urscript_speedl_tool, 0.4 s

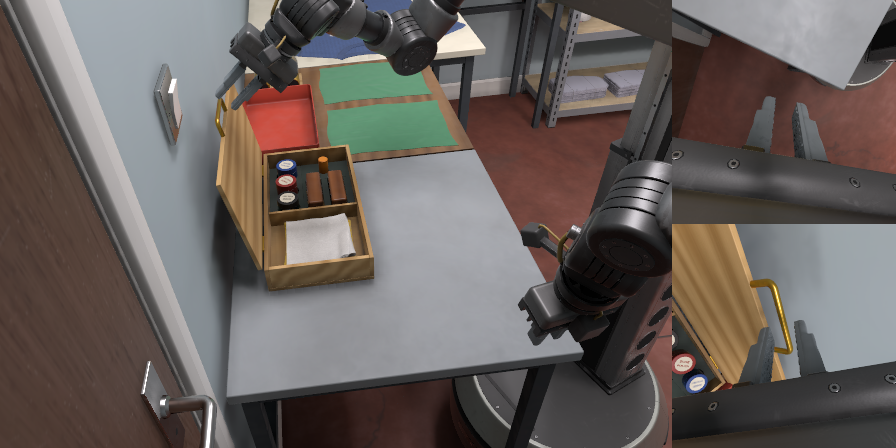R -217 445 863, -74 67 -7, -66 -75 -7, 23. L 246 609 453, -8 97 25, 95 0 30, 20. Camera 1553, -4 66 75, 100 6 0

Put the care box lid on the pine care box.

speedl(in_tool([-0.003, -0.001, 0.066, 0.01, 0.02, 0.00]), a=5) # right
rq_move(202) # right
speedl(in_tool([0.000, 0.000, 0.000, 0.00, 0.00, 0.00]), a=5) # left
rq_move(209) # left
